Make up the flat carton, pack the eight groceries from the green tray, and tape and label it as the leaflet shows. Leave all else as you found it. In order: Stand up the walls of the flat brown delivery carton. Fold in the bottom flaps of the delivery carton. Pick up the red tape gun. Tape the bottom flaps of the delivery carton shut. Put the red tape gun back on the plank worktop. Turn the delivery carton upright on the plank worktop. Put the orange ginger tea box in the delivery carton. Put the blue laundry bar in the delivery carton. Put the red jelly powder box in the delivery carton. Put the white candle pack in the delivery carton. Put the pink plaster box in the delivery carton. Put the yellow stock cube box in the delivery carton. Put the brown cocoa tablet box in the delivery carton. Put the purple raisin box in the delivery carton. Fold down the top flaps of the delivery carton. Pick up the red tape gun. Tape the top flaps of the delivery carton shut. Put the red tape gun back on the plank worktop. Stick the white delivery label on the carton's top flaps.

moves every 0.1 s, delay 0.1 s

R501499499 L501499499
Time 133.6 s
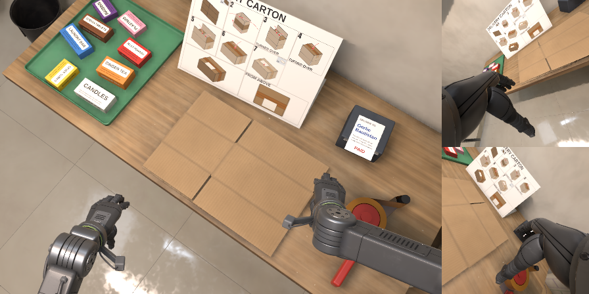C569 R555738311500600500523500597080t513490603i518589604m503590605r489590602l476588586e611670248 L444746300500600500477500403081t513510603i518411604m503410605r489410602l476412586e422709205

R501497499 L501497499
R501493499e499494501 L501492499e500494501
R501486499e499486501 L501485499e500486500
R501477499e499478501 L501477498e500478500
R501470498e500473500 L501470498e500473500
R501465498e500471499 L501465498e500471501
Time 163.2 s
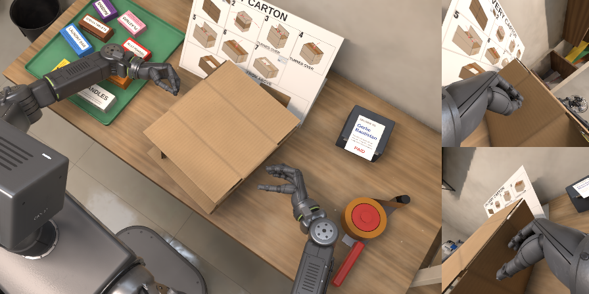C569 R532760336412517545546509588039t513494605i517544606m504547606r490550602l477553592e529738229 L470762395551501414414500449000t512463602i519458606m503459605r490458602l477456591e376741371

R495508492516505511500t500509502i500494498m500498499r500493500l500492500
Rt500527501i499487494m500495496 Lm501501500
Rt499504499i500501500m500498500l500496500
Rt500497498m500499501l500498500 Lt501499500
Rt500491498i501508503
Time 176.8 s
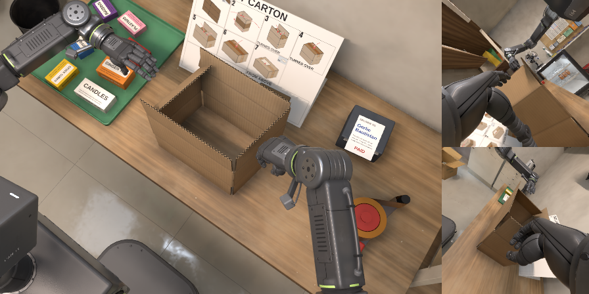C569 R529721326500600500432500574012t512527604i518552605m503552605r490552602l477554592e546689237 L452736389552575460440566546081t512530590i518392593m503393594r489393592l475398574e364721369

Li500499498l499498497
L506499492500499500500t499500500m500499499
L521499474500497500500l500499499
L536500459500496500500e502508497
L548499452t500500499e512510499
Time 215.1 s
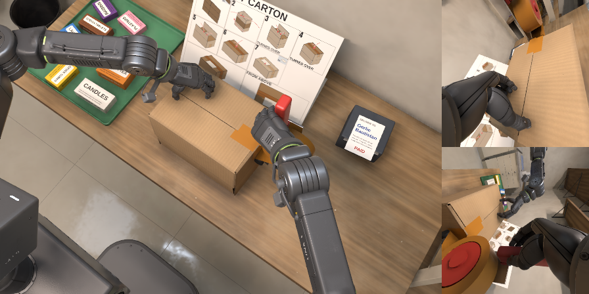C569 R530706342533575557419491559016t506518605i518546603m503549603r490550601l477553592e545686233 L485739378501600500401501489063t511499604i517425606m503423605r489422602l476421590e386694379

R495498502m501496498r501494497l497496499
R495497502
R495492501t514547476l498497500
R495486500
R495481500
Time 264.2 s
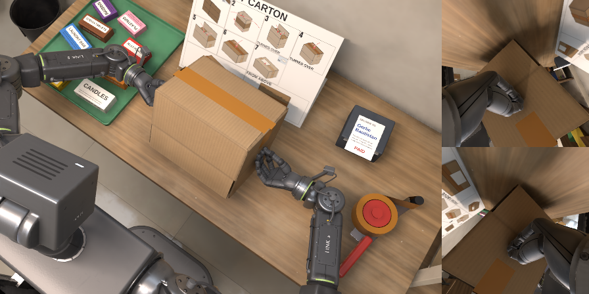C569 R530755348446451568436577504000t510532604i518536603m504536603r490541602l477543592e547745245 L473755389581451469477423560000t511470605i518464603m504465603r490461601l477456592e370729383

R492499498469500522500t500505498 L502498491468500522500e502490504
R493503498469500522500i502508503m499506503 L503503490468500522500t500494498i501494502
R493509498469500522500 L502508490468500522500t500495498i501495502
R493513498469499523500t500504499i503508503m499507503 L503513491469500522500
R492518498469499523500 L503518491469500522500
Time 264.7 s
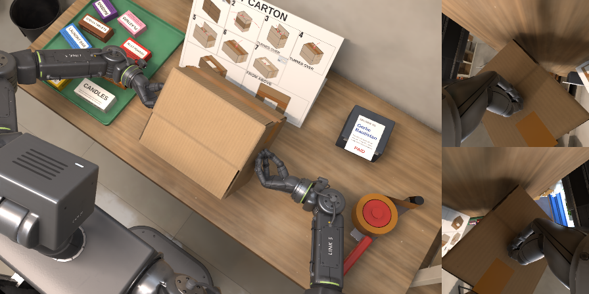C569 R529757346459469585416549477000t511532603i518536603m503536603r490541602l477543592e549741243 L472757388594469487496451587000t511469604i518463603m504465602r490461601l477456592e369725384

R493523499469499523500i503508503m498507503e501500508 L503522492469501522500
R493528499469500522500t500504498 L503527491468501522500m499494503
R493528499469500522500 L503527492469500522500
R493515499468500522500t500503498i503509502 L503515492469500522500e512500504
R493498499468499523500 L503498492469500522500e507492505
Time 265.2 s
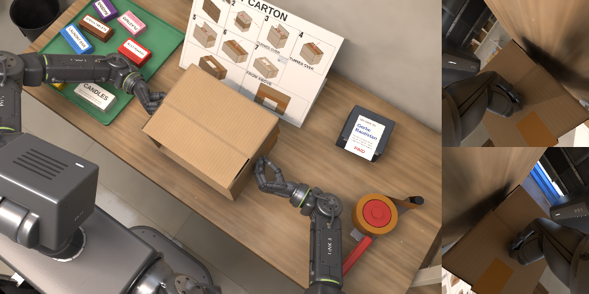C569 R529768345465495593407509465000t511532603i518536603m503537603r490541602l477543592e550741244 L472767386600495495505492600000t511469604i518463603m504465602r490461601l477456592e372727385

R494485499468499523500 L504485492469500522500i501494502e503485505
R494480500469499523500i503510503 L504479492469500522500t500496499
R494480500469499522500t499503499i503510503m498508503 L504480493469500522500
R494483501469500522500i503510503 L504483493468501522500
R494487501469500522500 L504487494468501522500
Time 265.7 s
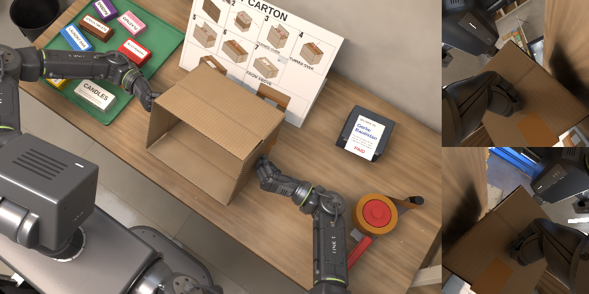C569 R528764343461523589411465471000t510531602i518536603m503537602r490541602l477543592e552736244 L471764385597523492500535594000t511469604i518462603m504465602r490461601l477456592e372722386

R494491501469500523500 L504490494468501522500m499493503
R495495501469499523500m498508504 L505495494469501522500
R495499502469499523500t500502499 L505499494469501522500
R496504502469499522500 L505504495469500522500e514498505
R496508502469499522500 L505508495469500522500e517497506
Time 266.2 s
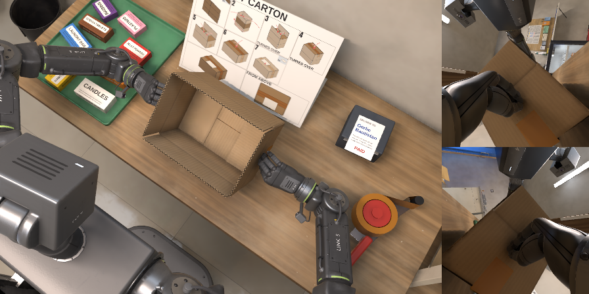C569 R528762342451545575427432493000t510531602i518536603m503537602r490541602l477543592e553733245 L471762384586544477484569571000t511469604i518462603m504464602r490461601l477456592e373719387

R496513502468499522500 L506513495469500522500e518501505
R496517503469500522500 L506517496469501522500
R496520503473500519500 L506520496473501519500
R495522503478500515500 L505521496478501516500
R494519503486499510500 L504519495486500510500
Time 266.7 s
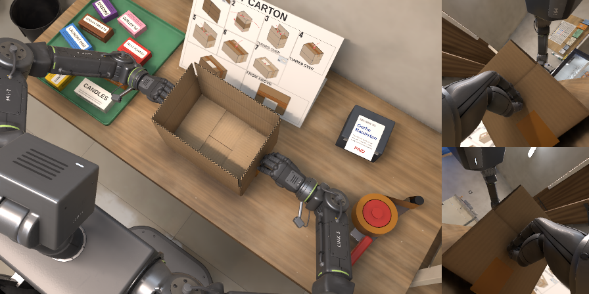C569 R528768342436554554450417524000t510531602i518536603m503537602r490541602l477543592e553734249 L471768383572554456461584539000t511469604i518462603m504464602r490460601l477456592e378720388

R495515502m498509504 L503515496
R498510499 L500509498
R503506495 L495505502
R511503490 L487503508500501501500i501496502
R520498484500501500500m499504502 L479498513500500501500t500498499i501498501m499496502
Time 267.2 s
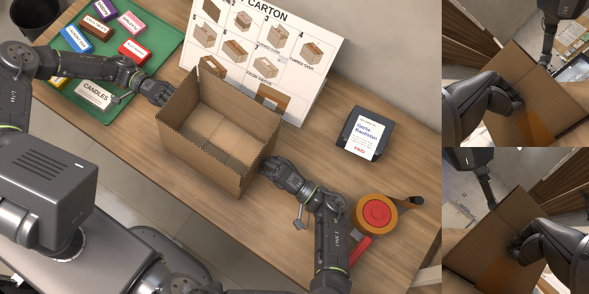C569 R529773341432554549456416531000t510532602i519540605m502542605r490542602l477543592e552736251 L470773383569554451456584531000t512467604i518459604m503460604r490458602l477456592e381722388

R529483474500507500500t500499501i501506501m500503501r500503500l499503500 L476483511500493500500t500506501i501491502m499491502r499492501l498493502
R532467466500514500500t500494502i500510501m500506500r500507500l500505500 L477467504500486500500t500522502i500477503m500479503r499480502l498479503
R533454460500519500500t501491502i500512501m500508500r500510500l500507500 L481454498500481500500t500531501i501469501m499472501r500472500l499471500
R533449457500522500500i500513501l500506500 L482448495500479500500t500526500i499478499m501478499l501479499e443473479
R533447458500523500500t501496501i500506499m501503500l500506500 L483447494500478500500t501515499i499485497m501485498l501489498e444474474
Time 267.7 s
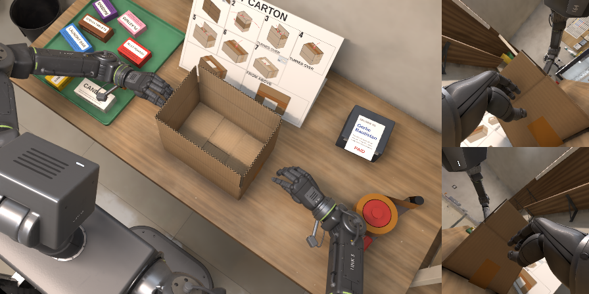C569 R541763330440555558461416538011t511527603i520550607m501551606r490549602l477549592e554729239 L462763386574555462451584525042t512488605i520433608m502436607r489436604l475433594e368717385

R532450461500522500500t501500501i499502499 L484450494500478500500m501491499r500491499l501493498
R523463472500516500500 L489464496500484499500l501494498
R512478484i499499499 L493479497i499499500m500498500
Rm501499499
Ri499499500 Lt500499500i499501500
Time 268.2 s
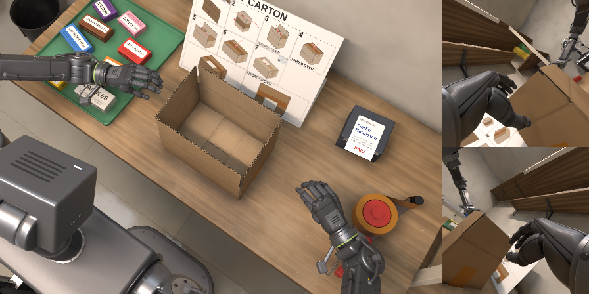C569 R551748318455555571470417546015t512525604i519553606m502553606r490552602l477554592e550713219 L458748385581555480447584513062t512498604i518423605m503424605r489424602l477423591e350710376

Rt501501500
Ri499499500 Li500501500
R499497498t501501500e501497501 L499497499500500500500e500498500
R499491499t500501500e501491501 L499491499e501492500
R499482499e501483501 L499482500e500483500
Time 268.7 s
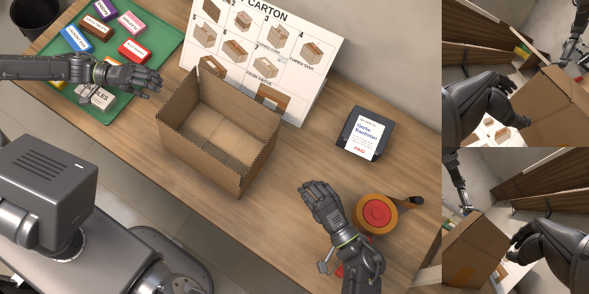C569 R551748318456555571471416546012t513526604i518552605m503552605r490552602l477554592e550712219 L458747386581554480447584513061t512497604i518424605m503424605r489424602l477423591e350710376

R499473499e500477500 L499473499e499477499
R499469499e500474499 L499469499e499474499
R499470499e500474500 L499470499e500474500
R499473499e500475501 L499473499e501474500
R500473500e501474502 L500473499e501473501
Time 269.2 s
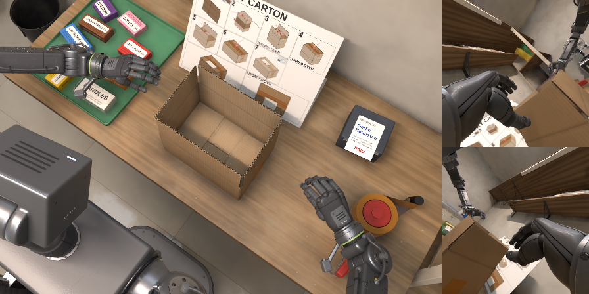C569 R551737318455555571471416546012t513527604i518552605m503552605r490552602l477554592e550703218 L458737386581555480447584513061t512497604i518424605m503424605r489424602l477423591e349702375

R500477500e501475503 L500476499e502473502
R499483500e501481503 L499483499e503479502
R499491499
hold
hold
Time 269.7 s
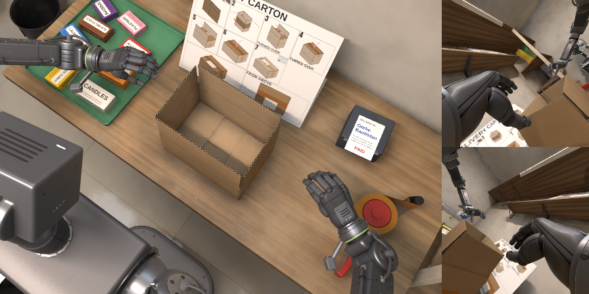C569 R551730318455555571471416546012t513527604i518552605m503552605r490552602l477554592e550695219 L458730385581555480447584513061t512497604i518424605m503424605r489424602l477423591e350692376

hold
R502497496493498496500 L491512512496490509500t500503500i500497500m501497500r500497500l500497499
R505495492487497492500 L482525524492480517500t500508500i500492500m501492500r500492500l500493497
R507493489481497489500 L474535533489473524500
R508493488479498488500 L470538535488470526500m500495500
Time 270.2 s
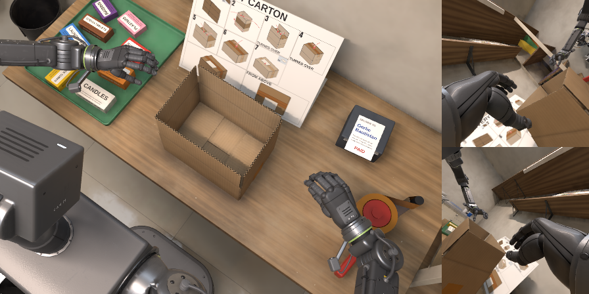C569 R552730317457562565466422552012t513527604i518552605m503552605r490552602l477554592e550693218 L455735390577562487438578502070t512502604i518419605m504419606r489419603l477418589e348692374

R507493488478499487500 L469538535488470526500
R507494489478499487500 L470537535489470526500
R507494489479500487500 L471535534490471525500
R507494489480500487500 L472534533490471525500
R506494490480501486500 L471533532490472525500
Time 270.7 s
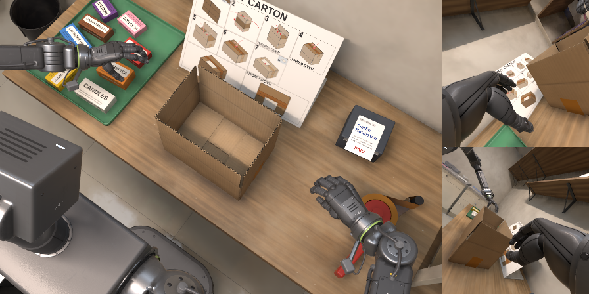C569 R555729312468585542453447571012t513527604i518552605m503552605r490552602l477554592e549688215 L443751405554584501422550463077t512505604i518416605m504416605r489416602l477416588e342691369

R505494490480501486500 L471532531490472525500
R506495490479502485500 L470533531490472526500
R505496490479503485500 L469533531491471527500
R505496490478505484500 L468534531491470527500
R504496490480506484500 L469532530492471525500
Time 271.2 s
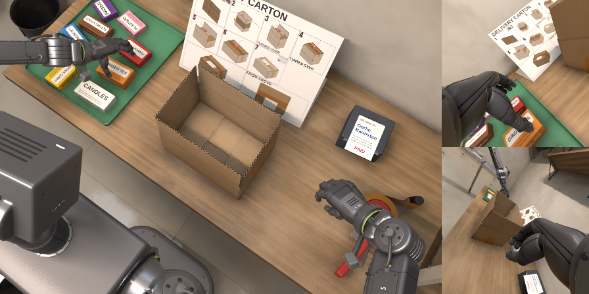C569 R558727307487598516448479583012t513527604i518552605m503552605r490552602l477554592e549687215 L431765418520598503432516429077t512505604i518416605m504416605r489416602l477416588e345691372

R503496493485505488500 L477522521495478519500
L487512512
R500498498
R499499498499500499500
hold
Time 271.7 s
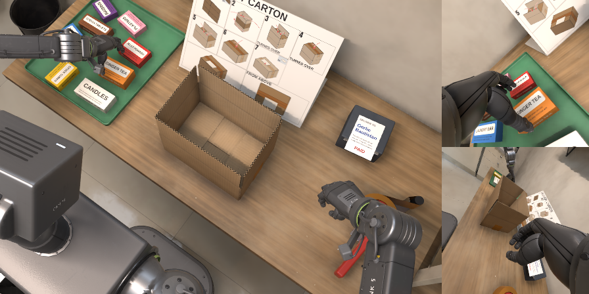C569 R560727305499600500451499587012t513527604i518552605m503552605r490552602l477554592e549687216 L423772425500600500448500414077t512505604i518416605m504416605r489416602l477416588e351692377

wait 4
L499500500
hold
hold
hold
L500522497
L500543495500499500500e516512510
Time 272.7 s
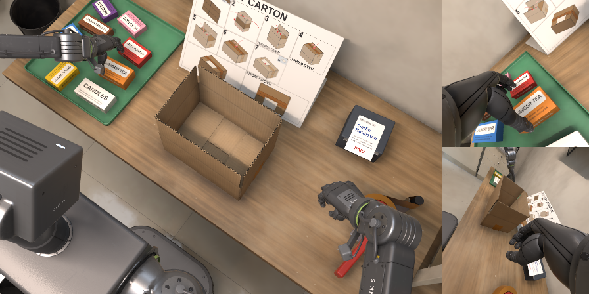C569 R560726305500600500451500587012t513527604i518552605m503552605r490552602l477554592e549687216 L423772425500600500448500414077t512505604i518416605m504416605r489416602l477416588e351692377

L500548494e520515512
L499537496t500496500i500504500m500502500r500502500l500502501
L499520497t500490500i500509500m500508500r500508500l500507503
L499509498t500487500i500513500m500511500r500511500l500510504
Lt500489500i500511500m500511500r500511500l500509503
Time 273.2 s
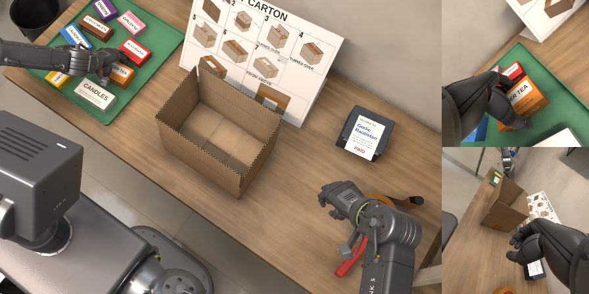C569 R560727305500600500451500587012t513527604i518552605m503552605r490552602l477554592e549687216 L423787424500600500449499414065t513499604i518423605m504421606r489421602l477420590e356696380

Lt500494500i500501500m500505500r500504500l500508501
Lt500499500i500498500r500505500
Lt500491500i500504500r501500500l500504500
Lt500484499i500509500m500503499r500501500l500501500
L500498500t501478498i500511500m500505499r500502500l500502500
L500492500
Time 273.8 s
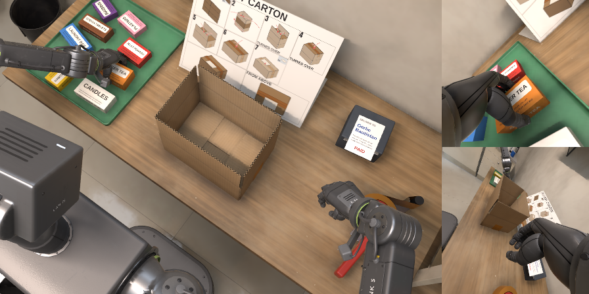C569 R560727305500600500451500587012t513527604i518552605m503552605r490552602l477554592e549687216 L423787424500600500449500414054t513494604i518428605m504427605r490427602l477429591e357697380

L500483500i499511500r500503500l500503501
L499470500m500505499l500503501
L499459499500501500500i500511499
L502454498501505503500t499480498r500503500l501501500
L506454495502510505500
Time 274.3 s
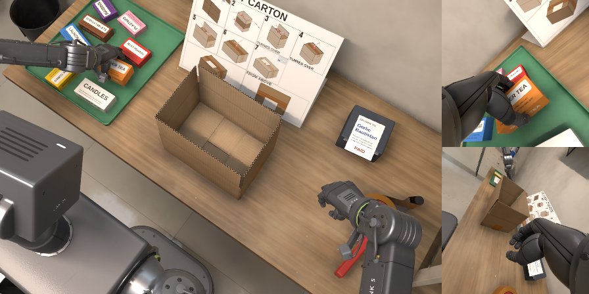C569 R560727305500600500451500587012t513527604i518552605m503552605r490552602l477554592e549687216 L423780424500600500449500414053t514493605i517428606m503428605r489428602l477430592e354694379

L512455491502515507500
L517455486501519508500
L524454479499522507500
Re500500501 L531452473498525506500e507483505
L540450465497529506500
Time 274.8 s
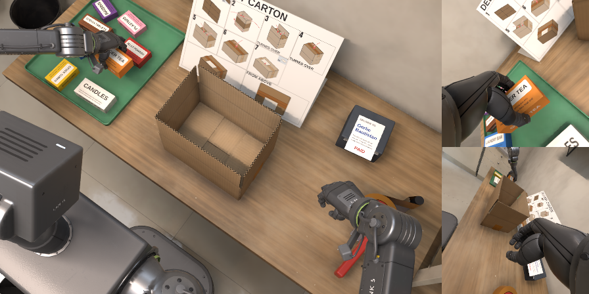C569 R560727305500600500451500587012t513527604i518552605m503552605r490552602l477554592e549687216 L428762420491600503434496425053t513493605i518428605m503428605r489429602l477429592e351689377

L548448460496533506500
L555449455496535506500
L561451453495536506500
L565454452495535507500e554470524
L568457451496534508500t498480497m500504500e565467523
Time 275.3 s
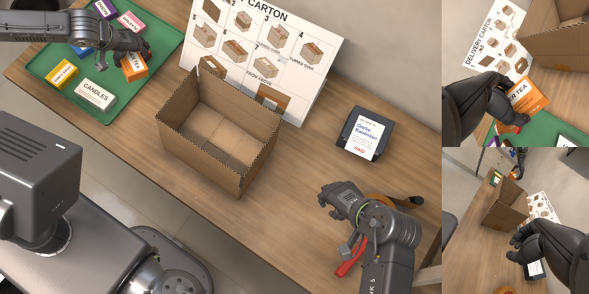C569 R560726305500600500451500587012t513527604i518552605m503552605r490552602l477554592e549687216 L446742405484599504409487460053t513493605i518428605m503428605r489429602l477429592e359681382

L570462451496532508500e576469520
L572468450497531509500e583473515
L572476449497530510500e587479509
R499500499 L569485449498531510500e590486502
L559497454498533511500e582496497
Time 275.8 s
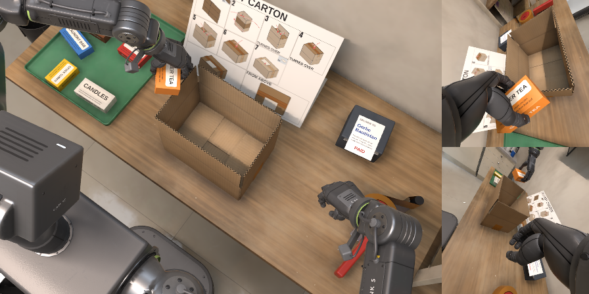C569 R560727305500600500451500587012t513527604i518552605m503552605r490552602l477554592e549687216 L474728386474596508403474504053t512493604i518428605m503428605r489428603l477429592e389669389

L547507462499534510500e573504493
L530517473499534510500
L517525484499531508500
L506539493499522505500
L499554498
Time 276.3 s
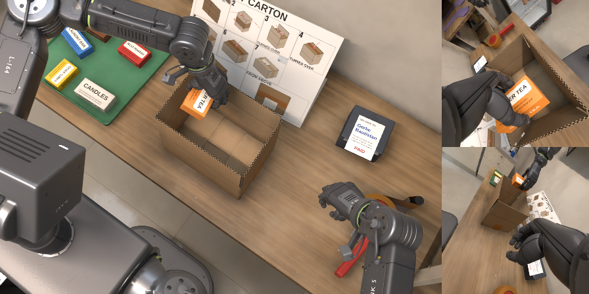C569 R560727304500600500451500587012t513527604i518552605m503552605r490552602l477554592e549687216 L492731373466592520420461546053t512493604i518428605m503428605r489428603l477429592e416670387

L495565501500505500500e507533503
L494570502e506533502
L494571502
L494571502
L494572502
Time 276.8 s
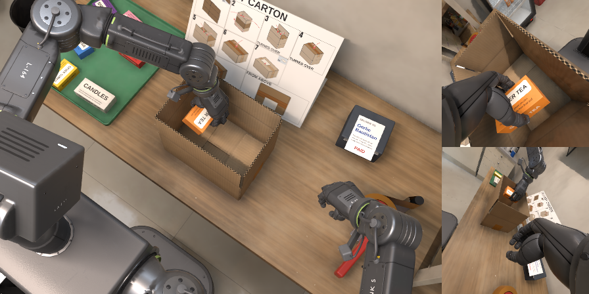C569 R560727305500600500451500587012t513527604i518552605m503552605r490552602l477554592e549687216 L491755373467591523426459554053t512493604i518428605m503428605r489428603l477429592e420683388

L494569502e510539495
L495554502
L496536501
L497522501t500480498m501505500r501503499l499502500
L497515500t500485499i500508500m501504500r501502500l499501500
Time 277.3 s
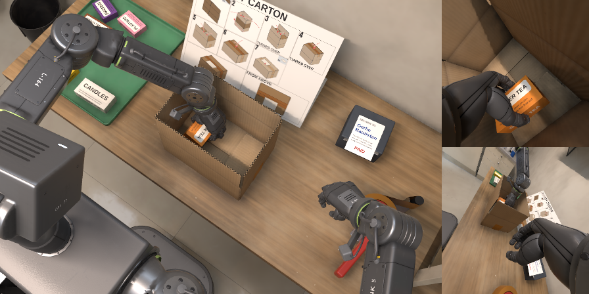C569 R560727305500600500451500587012t513527604i518552605m503552605r490552602l477554592e549687216 L490779374467591523426459554053t512493604i518428605m503428605r489428603l477429592e423696387

L497510500t500495500i500503500m500501500r500501500l500501500
L498505500t500501500i500499500m499499500r499499500l501499500
Lt500501500i500499500m499498500r499499500l501500500
Lt500501500i500498500m500498500r500498500l500498500
Lt500502500i500498500m500497500r500497500l500497500
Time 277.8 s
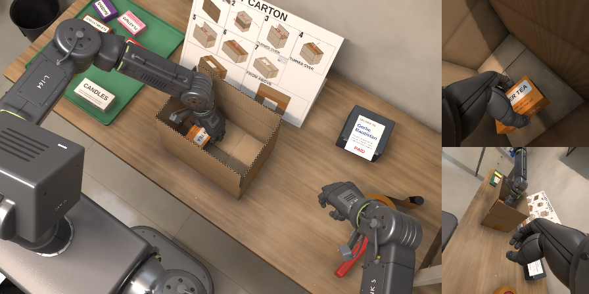C569 R560727305500600500451500587012t513527604i518552605m503552605r490552602l477554592e549687216 L489784374467591524426460554056t513496604i518427605m503427605r489427602l477428591e423699386

Lt500506500i500494500m500494500r500494500l500495500
Lr500495500l500495499
Lt500503500i500497500m500497500
Ll500497499
L499497500t500499500
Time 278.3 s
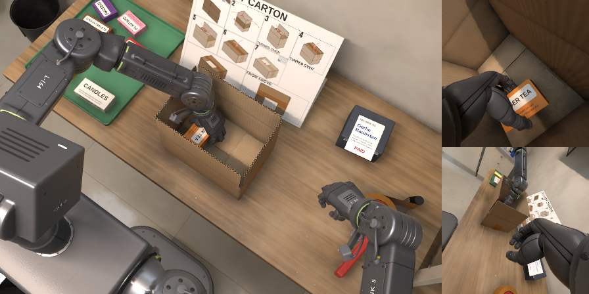C569 R560727305500600500451500587012t513527604i518552605m503552605r490552602l477554592e549687216 L489784374467592524426460554068t513501604i518421605m503421606r489421602l477423591e423699386

L499485500
L499469499
L500449498
L502433498e494462505
L503423498e495456503
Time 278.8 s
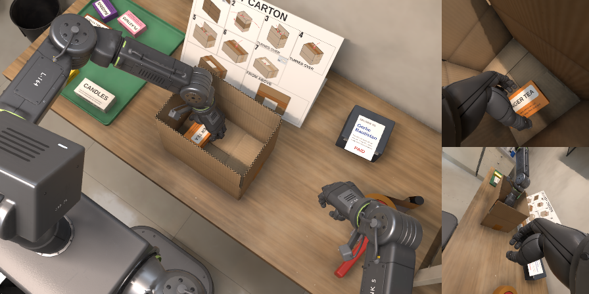C569 R560727305499600500451500587012t513527604i518552605m503552605r490552602l477554592e549687216 L490776374467592524426460554067t513500604i518421605m503421606r489421602l477420590e422695387

L503419497
L503418496
L502418497
L496420501500500501500e491462497
L486427508e485458496
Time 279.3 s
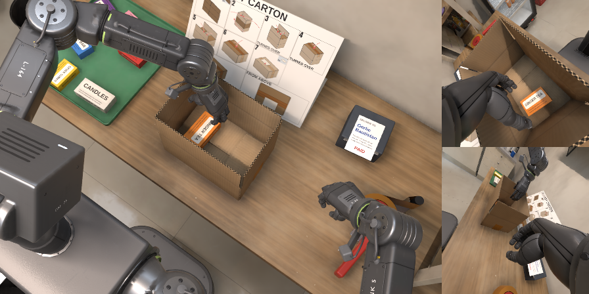C569 R560727305499600500451500587012t513527604i518552605m503552605r490552602l477554592e549687216 L491745373468592524426460554067t513500604i518421605m503421606r489421602l477420590e418678388

L468447521e469464499
L451471534499499500500t500501500i500499500r501499500l500499500e452481504
L439497547497493499500e438500507
L433516555495486497500
L430528558493479495500r500499500
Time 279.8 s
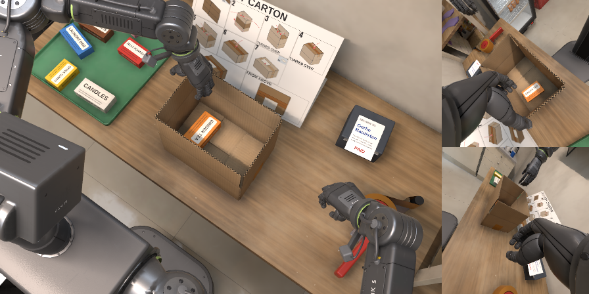C569 R560727304499600500451499587012t513527604i518552605m503552605r490552602l477554592e549687216 L480727382468592523425460553068t513501604i518421605m503421606r490421602l477420590e404667389

L429534558493476493500
L428536557494474492500e430529492
L427537556495474490500e433527486
L427537555496473489500e439524482
L427537554497473488500
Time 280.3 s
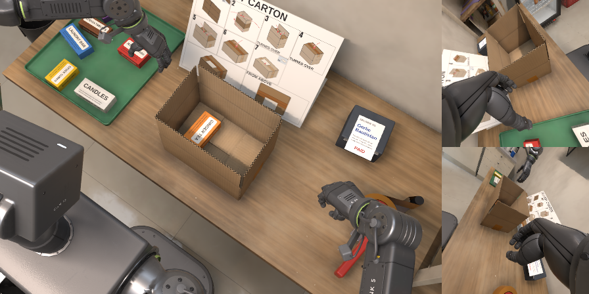C569 R560727305499600500451500587012t513527604i518552605m503552605r490552602l477554592e549687216 L453739405473596504409473530069t513501604i518420605m503421606r490420602l477420590e375678388

L426538554498472488500
L426538553499471488500
L426538553501470489500
L426539552502469490500
L428539552504467493500e485513490
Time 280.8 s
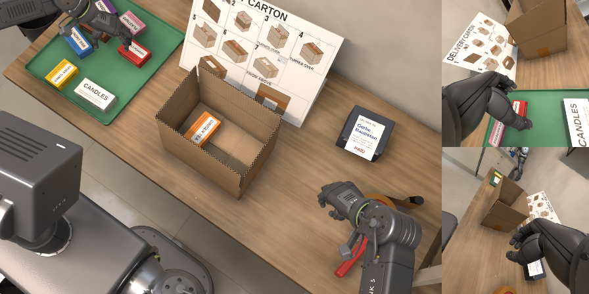C569 R560727305500600500451500587012t513527604i518552605m503552605r490552602l477554592e549687216 L425755426490599493401490493069t513501604i518420605m503421606r490420602l477420590e356688380

L429540552505466495500e493513494
L429540553507464498500e500512499
L433537549507465500500
L451527535506474501500
L472515519
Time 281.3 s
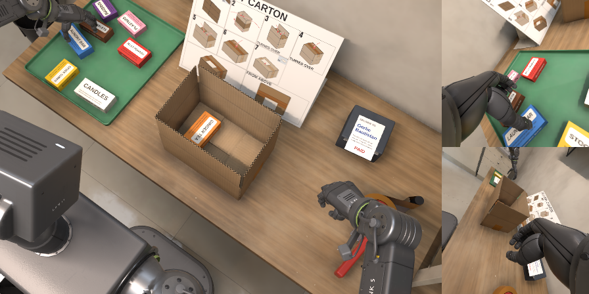C569 R560727305500600500451500587012t513527604i518552605m503552605r490552602l477554592e549687216 L397770447501600496414498449069t513501604i518420605m503421606r490420602l477420590e352693378

hold
hold
hold
hold
hold
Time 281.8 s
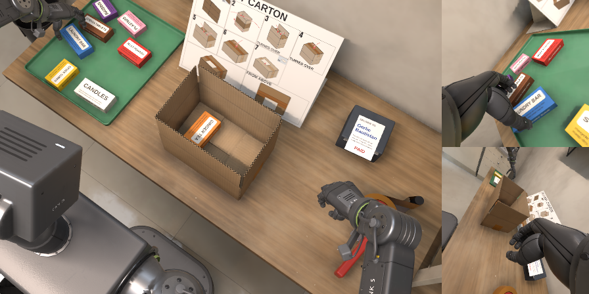C569 R560727305500600500451500587012t513527604i518552605m503552605r490552602l477554592e549687216 L390774453500600499421500438069t513501604i518420605m503421606r490420602l477420590e353695378

hold
L501499499
hold
hold
L501499499
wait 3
L498522496
L497542493
L497548493
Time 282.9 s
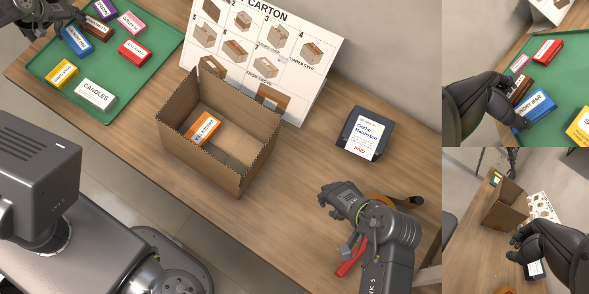C569 R560727305500600500451500587012t513527604i518552605m503552605r490552602l477554592e549687216 L391775453500600500421500438069t513501604i518420605m503421606r490420602l477420590e353696378

L498537495t500497500i500503500m500502500r500502500l499503501
L499521497t500491500i500508500m500508500r500508500l500508502
Lt500488500i500512500m500512500r500511500l500512501
Lt500488500i500512500m500512500r500511500l500504500
Lt500497500i500501500m500500499r500505500l499496499
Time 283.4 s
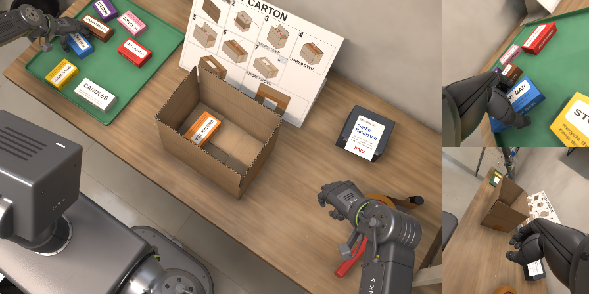C569 R560727305500600500451500587012t513527604i518552605m503552605r490552602l477554592e549687216 L390789451500600499421500438055t513494604i518427605m503427606r490426602l478428593e357703379

Lt500491499i500504499m500501499r500505500l499497499
Lt501484498i499507499m500502499
Lt501481497i499509499m500504499r500502499l500501500
L500498499t501481497i500510499m500506499r500503499l500501500
L500492499i500511499l500502500e495500497
